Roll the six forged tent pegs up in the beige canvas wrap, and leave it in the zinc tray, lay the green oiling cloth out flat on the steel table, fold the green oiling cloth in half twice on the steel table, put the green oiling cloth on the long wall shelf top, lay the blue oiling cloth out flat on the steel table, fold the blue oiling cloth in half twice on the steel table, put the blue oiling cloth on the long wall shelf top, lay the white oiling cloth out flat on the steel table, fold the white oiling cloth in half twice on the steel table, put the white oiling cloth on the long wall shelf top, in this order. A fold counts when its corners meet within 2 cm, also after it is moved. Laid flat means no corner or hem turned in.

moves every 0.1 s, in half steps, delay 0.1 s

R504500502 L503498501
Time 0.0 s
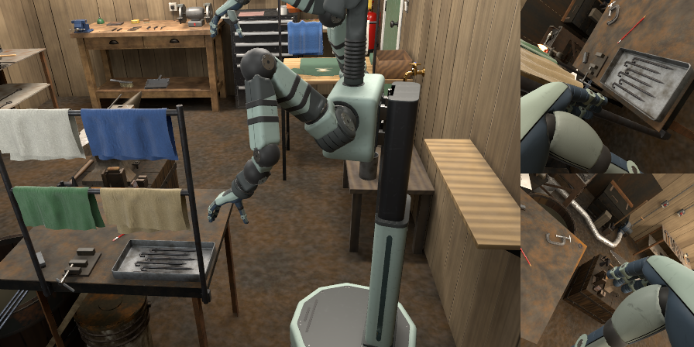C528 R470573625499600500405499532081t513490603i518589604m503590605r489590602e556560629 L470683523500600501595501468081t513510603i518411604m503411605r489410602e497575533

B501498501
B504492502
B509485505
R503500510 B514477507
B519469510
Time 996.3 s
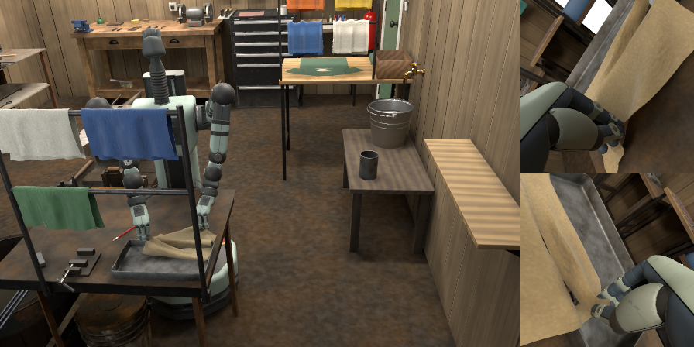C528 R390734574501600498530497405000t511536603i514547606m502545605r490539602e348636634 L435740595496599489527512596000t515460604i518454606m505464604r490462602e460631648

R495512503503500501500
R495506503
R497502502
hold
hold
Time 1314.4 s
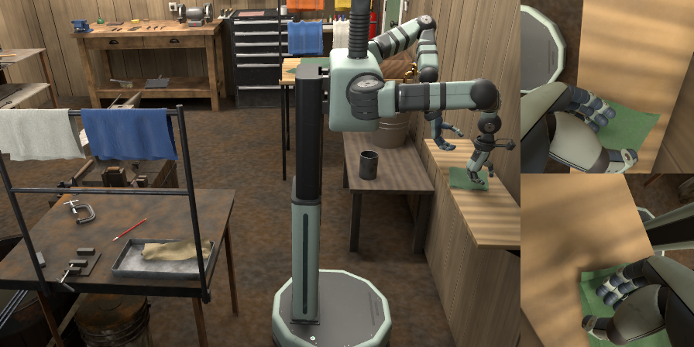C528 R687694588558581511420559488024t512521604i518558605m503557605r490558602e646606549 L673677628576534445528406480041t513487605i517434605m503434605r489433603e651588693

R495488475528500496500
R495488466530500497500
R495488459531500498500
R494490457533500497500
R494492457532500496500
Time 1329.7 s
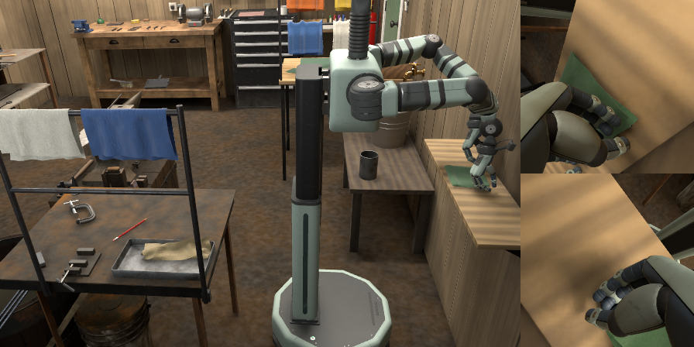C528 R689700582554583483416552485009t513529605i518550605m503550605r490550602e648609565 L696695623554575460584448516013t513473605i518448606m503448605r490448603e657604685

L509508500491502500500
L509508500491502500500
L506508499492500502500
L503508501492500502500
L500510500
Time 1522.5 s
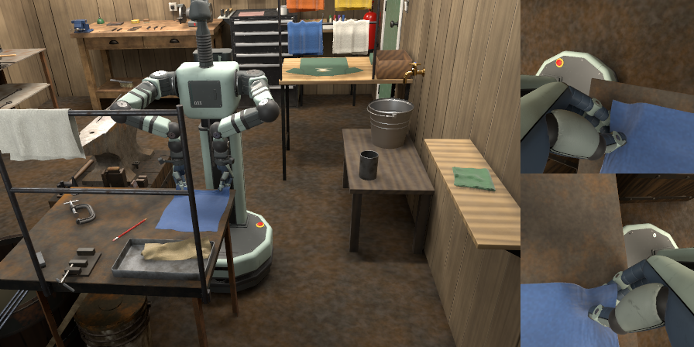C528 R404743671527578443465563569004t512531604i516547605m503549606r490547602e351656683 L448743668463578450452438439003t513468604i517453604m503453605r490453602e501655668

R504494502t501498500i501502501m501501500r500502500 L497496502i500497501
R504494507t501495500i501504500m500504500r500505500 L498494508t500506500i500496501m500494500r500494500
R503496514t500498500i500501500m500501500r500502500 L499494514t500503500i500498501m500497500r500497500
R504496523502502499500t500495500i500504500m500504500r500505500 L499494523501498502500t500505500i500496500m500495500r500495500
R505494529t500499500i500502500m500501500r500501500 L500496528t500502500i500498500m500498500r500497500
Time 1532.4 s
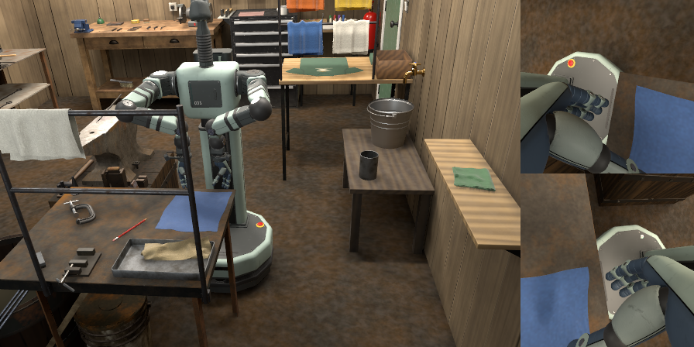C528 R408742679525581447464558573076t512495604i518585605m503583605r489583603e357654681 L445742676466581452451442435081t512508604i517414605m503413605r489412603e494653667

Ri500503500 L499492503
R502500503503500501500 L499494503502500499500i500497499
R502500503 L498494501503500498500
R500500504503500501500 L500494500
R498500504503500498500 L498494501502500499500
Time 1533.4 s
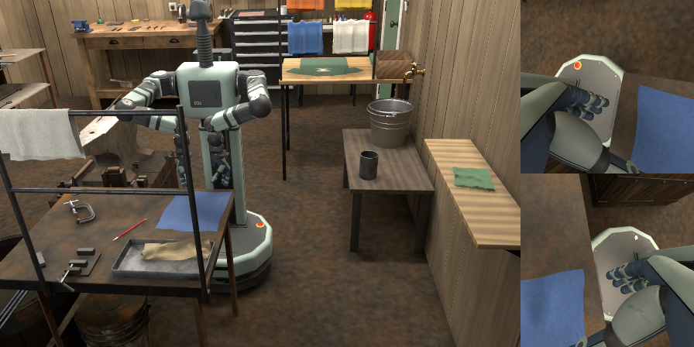C528 R408741680524583450465555575081t512491603i518588605m503588605r489588603e357654681 L445739676467584456450445433081t512509604i518414605m503412605r489412603e493650667

hold
L499500503500500500500
L501500502
hold
hold
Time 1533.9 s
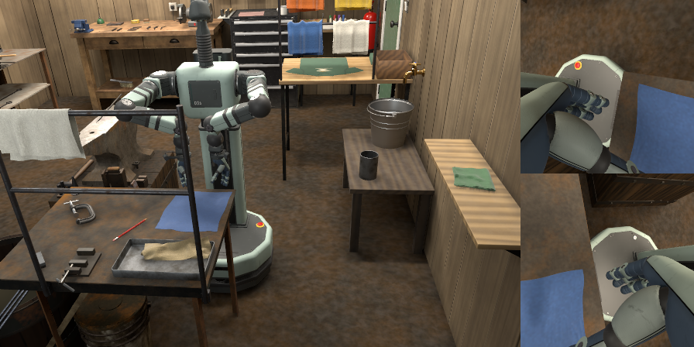C528 R408741680524584451465555576081t512491603i518588605m503588605r489588603e357654681 L445739676467584456450445433081t512509604i518414605m503412605r489412603e493650667

hold
R500502500
R502502499 L500502500
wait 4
L501500502
hold
hold
hold
R497500502 L505500502
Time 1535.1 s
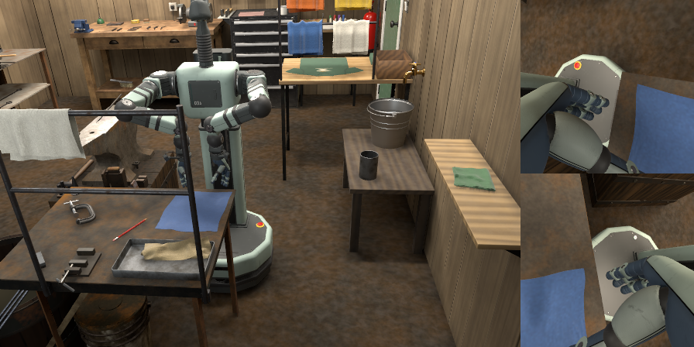C528 R408742679524584451465555576081t512491603i518588605m503588605r489588603e357654681 L445739676467584456450445433081t512509604i518414605m503412605r489412603e493650667

R494500501i500499500m500499500r500499499 L510502501502500499500
R489502501 L521506500
R483504503499498503500t500501501i500499500m500498500r500499500 L529510498502500499500i500499500
R481508504 L531516498503500498500
R483512503501500502500t500503501i500499500m500498500r500498500 L531520498503500498500m500501500r500501500
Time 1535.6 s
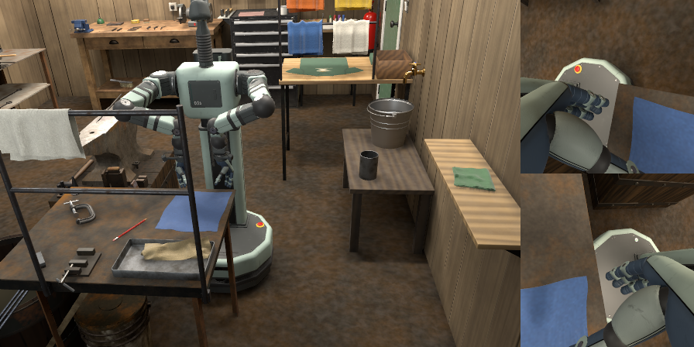C528 R405742679524584451464555575081t512491604i518586605m503587605r489587602e355654681 L449741675468585457450447432081t512509604i518414605m503412605r489412603e497650667

R487518501 L524524498503500498500
R490522499501500502500 L517526497502500496500e511522503
R495528498 L508530498502500496500
R497532499 L502534499502500499500
R499528498 L499530498
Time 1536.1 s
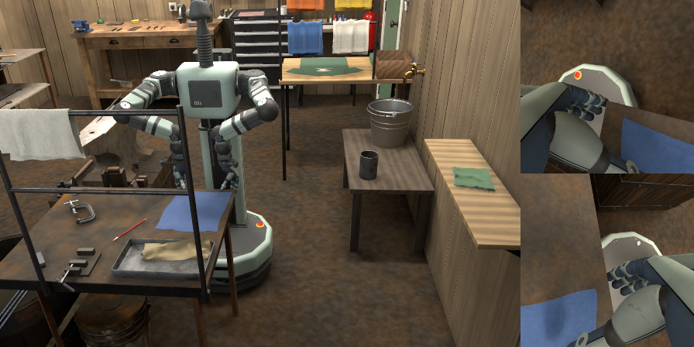C528 R402749679523584452463554576079t512494605i518585605m503585605r489585602e354657682 L454749674470587460448450431081t512509604i518413605m503413605r489413603e500655668

R500520500 L500522500
R500514500 L500514500
R501508502e498514504 L498508501
R501506502e499512503 L499504503
L501502502t501499500
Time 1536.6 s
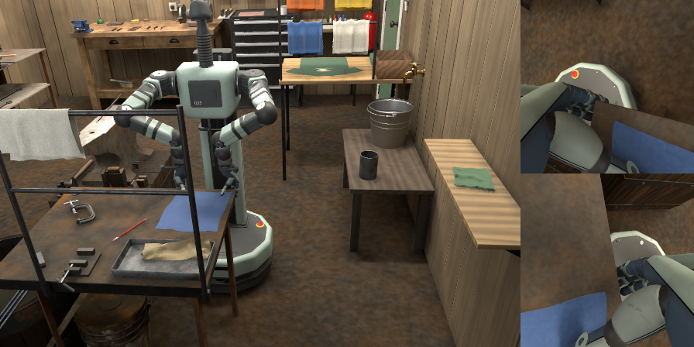C528 R402753679523584451463554576080t512493604i518585605m503585605r489585602e354661683 L454753673470586460449450431081t512510603i518413605m503413605r489413603e499659668

R500502500 L501502502
Lt501497501
hold
Rt501503501 Lt500496502
Rt501504501
Lt500495502
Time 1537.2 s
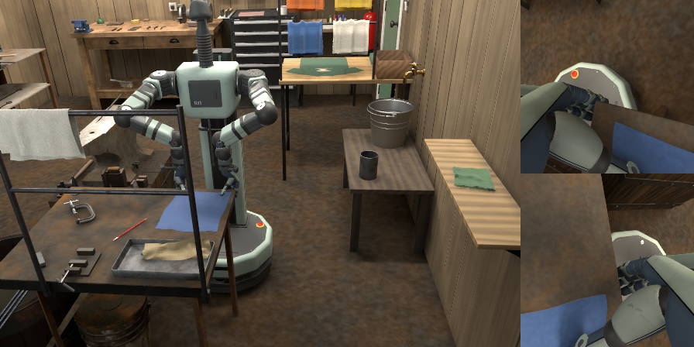C528 R402753678523584451463554576081t512492604i518585605m503585605r489585602e354662683 L454754674470586460449449431081t513510603i518413605m503413605r489413603e500659668

Rt501505501i500499500m500499500 Lt500496501
R501500502500500500500 Lt500496501
Rt500506501i500498500m500498500r500498500 L499500503500500500500i500501500m500502500
R500500504500500500500t500507502i500497501r500495500 Lt500493502m500501500r500504500
R500500504497500499500t500512502i500494501m500497500r500493500 L498500505498500501500t500494501i500501500m500501500r500501500
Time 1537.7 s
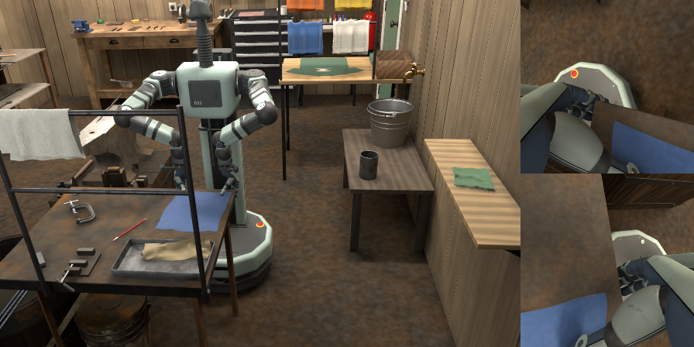C528 R403753679523584451464555575078t513493604i517583605m503584605r489583602e354662683 L454754674469586459449449431081t512510603i518414605m503414605r489414603e500659668

R501500506t500505500i500498500m500497500r500498500 L499500507497500502500t500495501i500502500r500503500
R502500508497500499500t500508501i500497500r500498500 L499500507497500502500t500489502i500505501m500502500r500505500
R502502508497500499500t500499500i500501499r500500501 L498500505497500502500t500496501i500502500r500500499
R501500506497500499500t500499500i500497500m500496500r500498500 L498500508t500493501i500504500m500504500r500501500
R501500506496500498500t500509501m500498500r500496500 L498500508497500502500t500498500i500504499m500505500r500504500
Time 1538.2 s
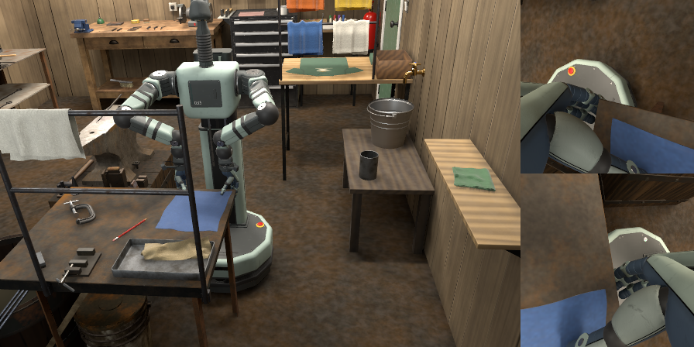C528 R403753680524582448464557574073t513494604i517579605m504580605r489579602e354662683 L453753675468584457450446432076t513506604i518419606m503417605r489417602e500659668

R501498506496500498500t500502500i500498500r500500499 L498500508495500503500i500504500m500505500
R502498508496500498500t500504500i500497500m500497500r500498500 L499500507496500505500i500503500m500505500r500504500
R504500507494500497500t499505500i500496500m500495500r500497500 L498500505496500505500t500490501i500504500m500502500r500505500
R503500505494500497500m500495500 L498498505495500503500t500481501i500509500m500503500r500506500
R501498506495500498500t500505500i500497500m500495500r500496500 L498498508495500503500t500496500i500502500m500503500r500501500
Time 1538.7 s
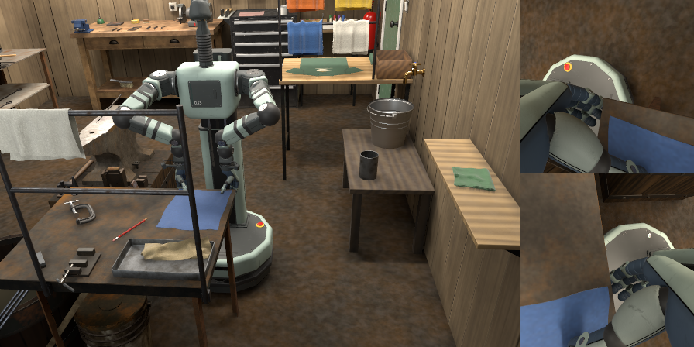C528 R404753681527578444466562571062t513500604i517573605m504574605r489574602e352663684 L453753676465581453452441435063t513501604i517427605m503423605r489425602e502660669

R502498508495500498500t500505500i500498500 L498500508495500503500t500501500i500501500m500505500r500502500
R504500507494500497500t500505500i500497500m500496500r500496500 L499502507493500504500t500493500i500504500m500502500r500505500
R504500507493500495500t500505500i500497500 L499500507492500507500t500483500i500510500m500503500r500507500
R501500506493500495500t500505500i500496500m500497500r500497500 L498498508492500507500t500497500i500502500r500501500
R501498506492500498500t500506500r500498500 L498500508493500504500t500501500i500499500m500505500r500502500
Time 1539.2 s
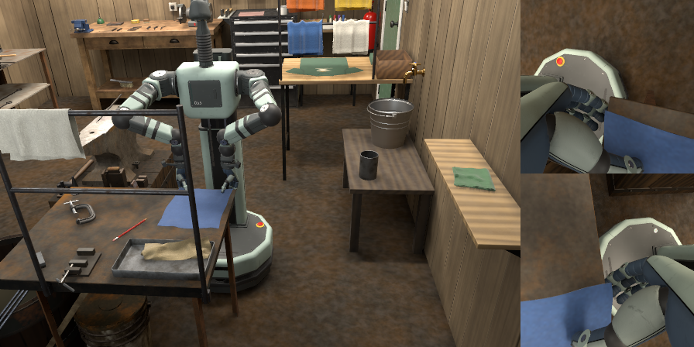C528 R405753682529574440468567567053t513504604i517570605m504569605r489570602e351663684 L452753677461576448455435439052t513495605i517434605m503427605r489431602e503661669

R501498506492500498500t500506500i500497500m500497500r500497500 L498502508493500504500t500495500i500503500m500502500r500503500
R503500505491500496500t500506500r500497500 L499500507492500507500t500484499i500510499m500503500r500506500
R503500505490500494500t500505500i500497500m500496500r500496500 L499500507491500508500t500498500i500502500m500502500r500502500
R504500507490500494500t500505500 L499500507488500507500i500499500m500505500r500502500
R502500508490500494500t500505500i500497500m500497500r500497500 L498502508489500509500t500496500i500501500m500501500r500503500
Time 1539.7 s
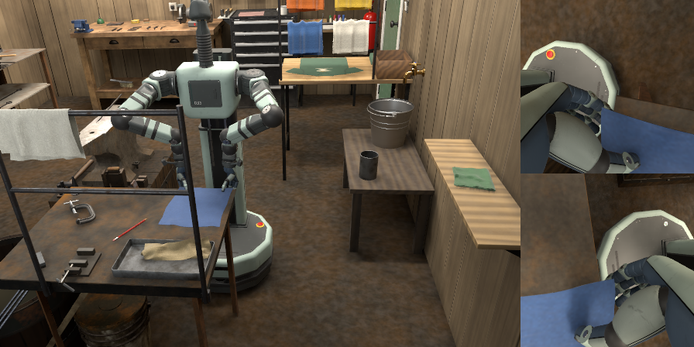C528 R405752683531568434471573561043t513510604i517565605m504565605r490565602e350665685 L452753679457570442459428444045t513492605i518438605m503432605r489434602e505662670

R501500506490500494500t500505500 L499500507491500508500t500486499i500508499m500502500r500506500
R501500506491500496500t500505500i500498500 L499498507491500505500t500498500i500501500m500503500r500502500
R502500503494500497500t500503500i500498500r500497500 L498500505493500504500t500499500m500504500
R502500503t500512498i500493499m500496499r500494500 Lt500492499i500502500r500502500
Rt500503500i501500500m500499500r500501500 L501500502t500498500i500498500r500499500
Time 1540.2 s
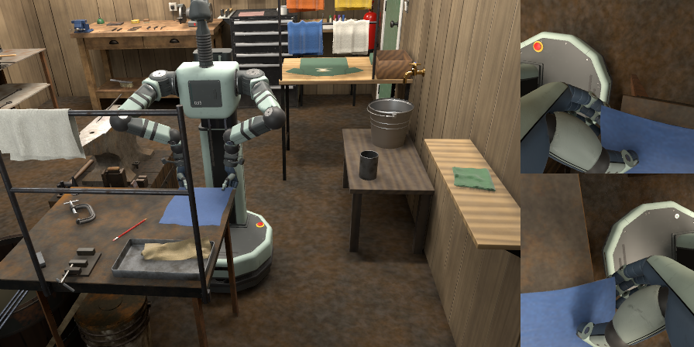C528 R406752683534561429474579555037t513513605i517562605m504563605r490562602e348667687 L451753680454562437463422450038t513489605i518439605m503437605r489438602e507665671

Rt500507499i500497499m500499500r500499500 Lt500495500i500498500m500501500
Rt500503500i500503500m500502500r500503500 L501500502500502500500t501489498i500504499m500503499r500502500
Rm500501500 Lt500498500i500499500m500501500r500499500
L499500503500500500500t500494499i500501500m500501500r500501500
Rt499504500 Lt500497500i500497500m500499500r500498500
Rt499505500 Lt500496500i500498500m500499500
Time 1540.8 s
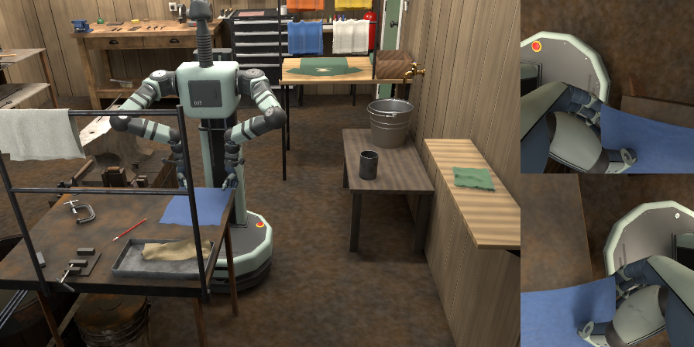C528 R406752684534561429474579555036t513514605i517562605m504562605r490563602e347667687 L451752680453562437463421450035t513487604i518440605m503439605r489438602e508665672

Lt500495500
R500500500t500506499 L501500502
R500498500i500501500m500501500 L500498500m500499500
R500494500 L500494500
R500490500t500505500r500501500 L498490501i500499501r500499500
R502488499 L498488501
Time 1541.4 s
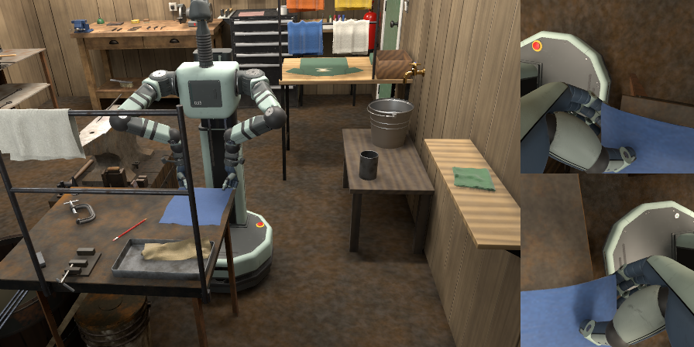C528 R406751683534561429474579555032t513518604i517563605m504563605r489563602e347666687 L451751680453562437463422450033t513483605i518438605m503437605r489437602e508664671

R502486499t500499500 L498486501t500499500i500499500
R501486502t500497500 L500486500t500502500e506494499
R501486502r500499500 L500486500r500501500
R499486503 L501486502
R499486503i500499500m500499500 L499486503t499500500i500501500m500501500
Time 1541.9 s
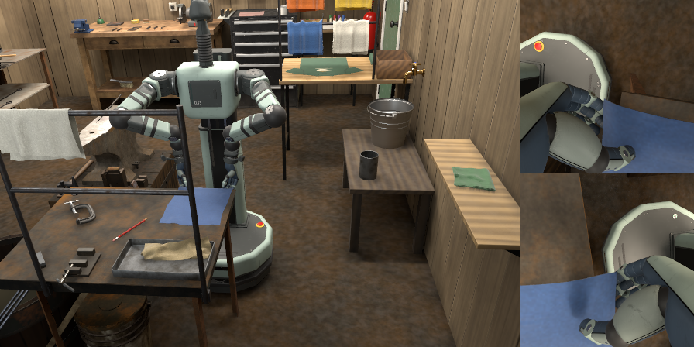C528 R406748683534561429473579555034t512517604i517563605m504563605r489563602e348664686 L451748679453562437463422450034t513484604i518437605m503437605r489437602e508662671

R499488503t500504500r500496500 L500488504t500499500
R500490504t500501500r500499500 L500490504t500498500r500502500
R500494504501500502500r500498500 L500492504t500499500r500504500
R499496503502500503500t501507499i500496500m500498500r500496500 L501496502502500499500t501493499i500504500m500502500r500505500
R499498503504500502500t500501500i500500501m500499500r500499500 L501498502503500498500t500499500i500501500m500501500r500502500
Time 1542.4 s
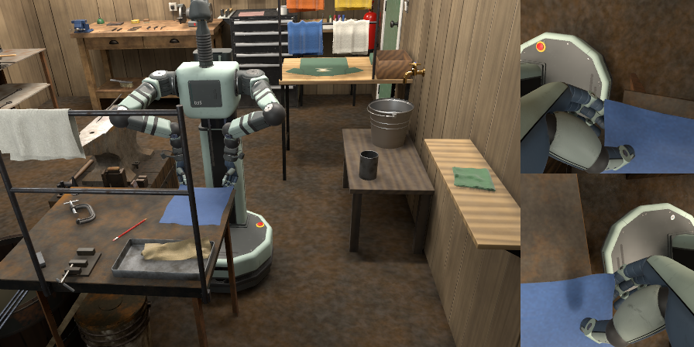C528 R406746684534562429473578556031t512518604i517562605m504562605r490560602e349662685 L451746680453562437463422450032t513482604i518438605m503438605r489440602e507660670

R499500503505500502500t500503500i500497500m500496500r500496500 L502500503502500496500t500497500i500504500m500504500r500503500
R499500503504500502500t500502500i500495500m500496500 L500500504504500495500t500497500i500505500m500504500r500503500
R499500503504500502500i500494500m500496501r500495500 L502500503505500497500m500504500r500505500
R499500503504500502500t500503500i500495500m500496500 L502500503503500498500t500496500i500505500m500504500
R499500503504500502500t500503500i500495500m500495500r500496500 L502500503503500498500i500505500m500504500r500504500
